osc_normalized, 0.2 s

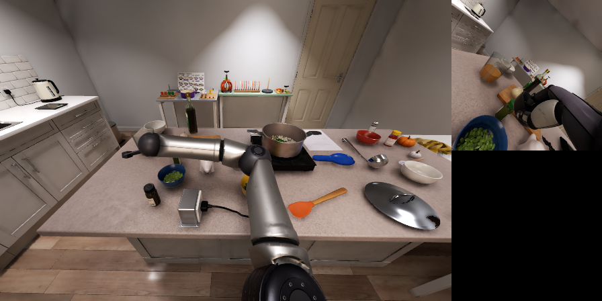R 623 -302 1102, 32 -16 -93, 67 -66 34, 0, tips 15 36 103, 17 48 105, 3 42 105, -10 44 101. Base. Head -51 35. Camera 106 -71 1467, 51 -64 -58, -78 -63 0

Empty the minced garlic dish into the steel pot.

[-0.127, -0.232, 0.104, 0.027, -0.029, -0.044, 1.00, 0.000, 0.000, 0.000, 0.000, 0.000, 0.000, 0.000, 0.000, 0.000, 0.000, 0.000, 0.000, 0.000, 0.000, 0.000, 0.000, 0.000]
